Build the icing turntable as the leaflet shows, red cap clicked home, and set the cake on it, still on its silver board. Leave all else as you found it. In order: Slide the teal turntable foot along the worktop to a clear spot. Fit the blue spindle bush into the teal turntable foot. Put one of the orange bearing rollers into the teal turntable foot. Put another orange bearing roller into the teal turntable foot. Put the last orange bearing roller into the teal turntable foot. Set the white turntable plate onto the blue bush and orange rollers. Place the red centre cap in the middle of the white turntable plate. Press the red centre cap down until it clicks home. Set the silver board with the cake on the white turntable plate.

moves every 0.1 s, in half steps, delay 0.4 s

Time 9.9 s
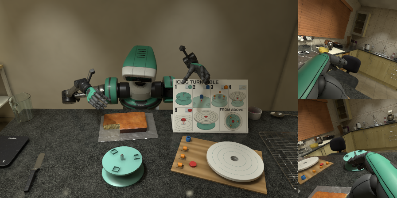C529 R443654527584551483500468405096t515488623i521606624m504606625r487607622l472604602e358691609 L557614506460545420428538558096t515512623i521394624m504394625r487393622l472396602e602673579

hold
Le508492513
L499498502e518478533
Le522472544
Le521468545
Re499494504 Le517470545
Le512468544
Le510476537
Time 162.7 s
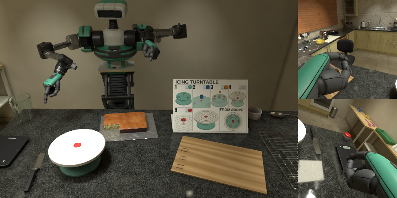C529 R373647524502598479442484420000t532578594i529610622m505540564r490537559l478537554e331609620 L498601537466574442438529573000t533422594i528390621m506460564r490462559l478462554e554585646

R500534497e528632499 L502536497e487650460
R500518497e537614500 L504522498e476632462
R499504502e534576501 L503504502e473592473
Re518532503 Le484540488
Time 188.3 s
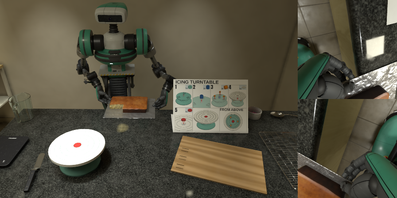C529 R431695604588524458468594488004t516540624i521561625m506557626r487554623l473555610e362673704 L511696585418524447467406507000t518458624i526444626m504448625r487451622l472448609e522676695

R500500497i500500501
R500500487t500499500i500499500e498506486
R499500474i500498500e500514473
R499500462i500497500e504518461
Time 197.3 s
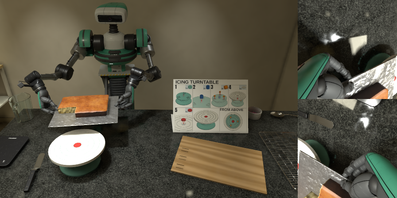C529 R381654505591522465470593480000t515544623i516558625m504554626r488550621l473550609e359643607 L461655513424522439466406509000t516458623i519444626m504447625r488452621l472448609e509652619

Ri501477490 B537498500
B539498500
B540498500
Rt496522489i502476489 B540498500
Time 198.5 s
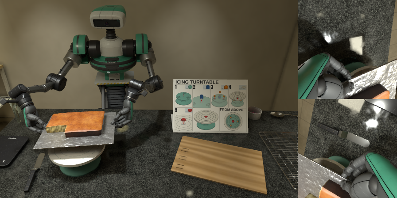C529 R382655460591522465470593481000t517543624i525557626m504553626r488550621l473551609e360643564 L462656469424522439466406509000t515458623i519444625m504447625r488450622l472448609e510652576

B508500500
hold
Ri502476489
R499496504500498500500
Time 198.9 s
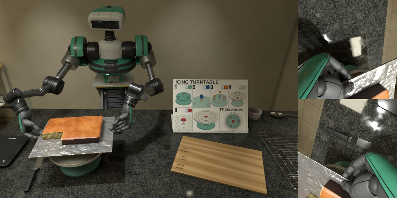C529 R382655452591522465470593481000t515544623i521559626m504554626r488551621l473551609e360643556 L462656460424522439466406509000t516458623i519444625m504447625r488451621l472448609e510652568

hold
Rt497524488i498480491
hold
hold
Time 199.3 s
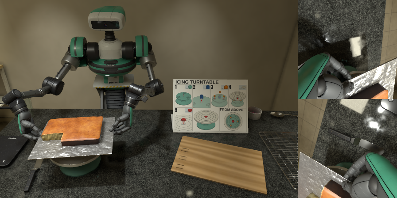C529 R382655452591522465470593481000t514543623i520558625m504554626r488551621l473551609e360643556 L462656460424522439466406509000t516458623i519444625m504447625r488451621l472448609e510652567

Rt498523488i502477489
hold
R500496503
Ri498481491
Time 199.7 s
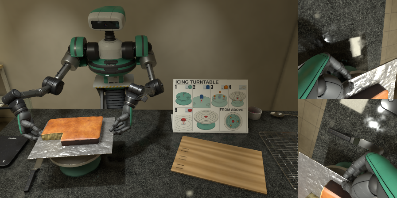C529 R382655451591522466470593481000t513543623i517558625m504554626r488551621l473551609e360643555 L462656460424522439466406509000t516458623i519444625m504447625r488451621l472448609e510652567

hold
R499500502 L500500503
R496504502502500501500t497523489i499479491 L498506503502500501500
R494512501503500502500 L496514502504500501500
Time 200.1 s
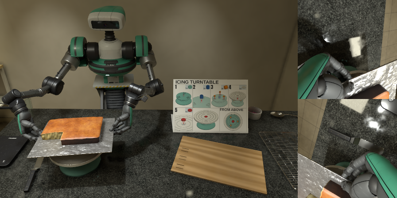C529 R382655452591522466470593481000t515543623i523557625m505554626r488551621l473551609e360643555 L462656460424522439466406509000t515458623i519444625m504447625r488450622l472448609e510652567

R492516501505500504500 L493522500506500502500
R492524501i500478490 L493528500
R492526501504500501500 L493532502503500502500t495475488m500508496
R496532502i499480491m500493497 L496532502
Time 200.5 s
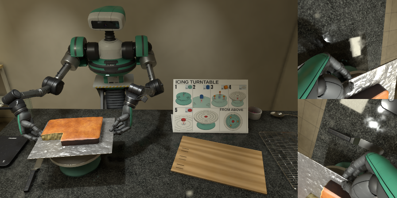C529 R382656452591523466470593481000t514543623i519558625m504554626r488551621l473551609e360642555 L462657460424522439466406508000t516458623i519444625m504447625r488450621l472448609e510653567

R499530502502500501500i496483492 L498532503
R500528503 L500528503
R500520503i498480491 L500522503
R500514503 L500514503
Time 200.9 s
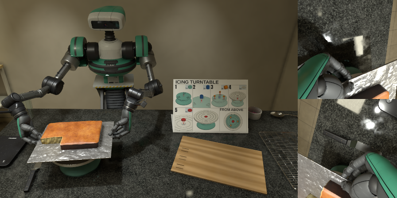C529 R380661451591525467469594484000t516542624i525557626m505553626r488551621l473551609e360642555 L460663460424523440467406505000t515458623i519444625m504447625r488450622l472448609e508654568

R499510502i496482492 L500510503
R499506502i493485493m500494497 L500504503503500500500
L500502503
Ri497481491l501499500
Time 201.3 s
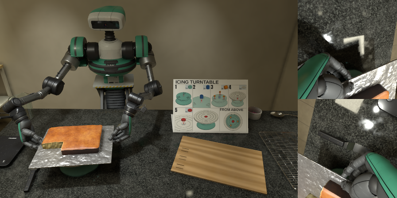C529 R380668451591525467469594485000t517542624i527557625m504553626r488551621l473551609e361643555 L460670460423523440468406505000t515458624i519444625m503447625r488449622l472448610e508656569

Ri498479491r501494497
hold
Ri495482492
hold
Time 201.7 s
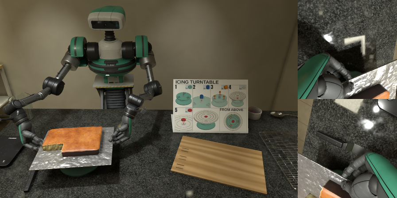C529 R380669451591525467469594485000t515543623i521558626m503554626r488551621l473551609e361644555 L460671460423524440468406504000t515458624i519444625m503447625r488450622l472448610e508656569

R502498501t497513494i497490496m501497498r500497499 L502498501t497486494i501512495m501505498r500504498
Rt501501500i503498500m500499500r500499500 Lt500499500i500501500m500501500r500501500
R500498503t501499500i503500500m500501500r500501500l500501500 Lt500501500i500499500m500499500r500499500l500499500
Rt500498500i502501500l500502500 Lt499501500i499499500m500498500r500498500l500498500
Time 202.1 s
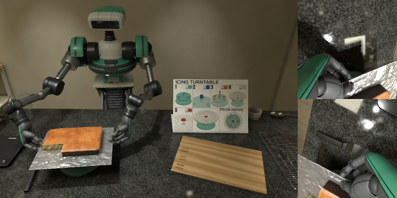C529 R380669451591525467468594485000t516543623i523558626m503553626r488551621l473551609e361644555 L460671460423524440468406504000t515458624i519444625m503447625r488450622l472448610e508656569

Rt499498500i501501499m500502499r500502499 Lt499502499i499499499m500498499r500498500l500497500
Rt499497500i501501499m500502499r500503500l500503500 L499500502t499502499i500498499m500498499r500497500l500496500
Rt499492500i499506499m500509499r500511500l499510500 Lt500509500i500493499m500492499r501493499l500492500
Rt499491500i496507499r500511500l499512500 Lt500509501i501492500m500492500r500488500l500489500
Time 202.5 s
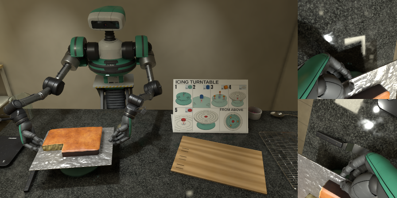C529 R380669451591525467468594485001t518541624i527560626m503555626r487552622l474551609e361644556 L460671460423524440468406504001t516460624i520442626m504445626r487448622l472448609e508656569

Ri494506499 Li501496501r500492500
Rt499496500i496500500l500506500 Lr500495500l500494500
R497500500i498497500l500503500 L502500501t500502500i501502500
R494500501 L506498502e515498503
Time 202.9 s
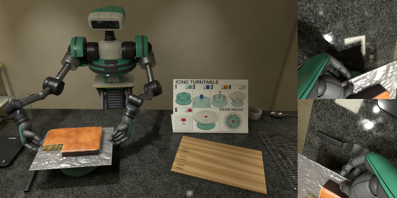C529 R380669452591525467468594485012t516536624i527564625m503561625r487559621l473558609e361644556 L460671460424524440468406504011t515465624i519437625m504440624r488443622l472441609e508656569

R490500503i499498500 L514498505r500499500e522498504
R484500505 L518498509e523502509
R477498508t500493500i500506500m501506500r500507500l500506500 L526498512t500505500i500495500m500495500r500494500l500495500
R472496511t500488500i500512500m501512500r500511500l500512500 L528498513t500511500i500489500m500489500r500490500l500489500
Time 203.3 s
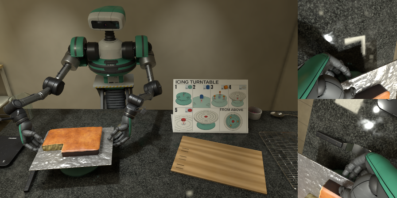C529 R380669452591525467468594485020t515530624i522565625m503564625r487564621l473566609e361644556 L460671460423524440467406504019t515470624i521435626m504436625r488436622l472433609e509656569

R474490515t500483500i500516500m500515500r500512501l500513500 L530492517t500515500i500484500m500485500r500486500l500485500
R479478519t500485500i500514500m500514500r500513501l500512500 L526480522t500515500i500485500m500485500r500485500l501486500
R484464525r500510500 L523466529
R492450534 L517454535l500496499
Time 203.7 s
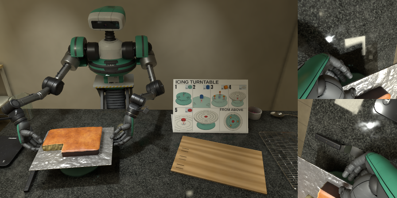C529 R376669453591525467468594485026t515527624i521568625m504568625r487568621l473570609e359644556 L464671462424524440467406504025t515473624i521433625m504433625r488432622l472430610e513657571

R499442542l500503500 L514444542t500502500
R504438548r500501500 L508438550l500499500
R510438554 L504436555
R516436559 L496434562
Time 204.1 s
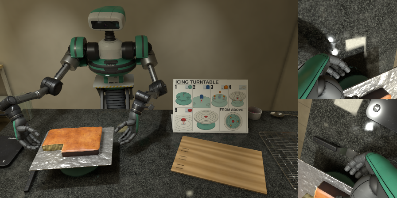C529 R372664457591525466468594485058t515510624i521584625m504584625r487583622l473584609e355647559 L469666467424524440467406504057t515489624i521417625m504417625r488416622l473414610e518658574

R520438560 L494436565e524498515
R520442557e478508523 L494440562
R516452549e466500522 L495450554
R511468536e470496517 L494464538
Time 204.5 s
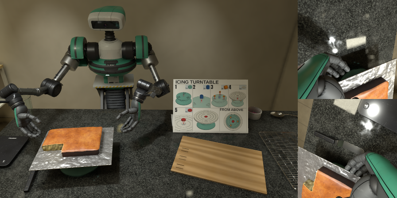C529 R373651467591526466468593485060t515509624i521584625m504584625r487585622l473587609e352651564 L471654477424524440467406504059t515491624i521416625m504416625r488415622l472413609e522658577

R507480520e481496509 L496478522
hold
hold
hold
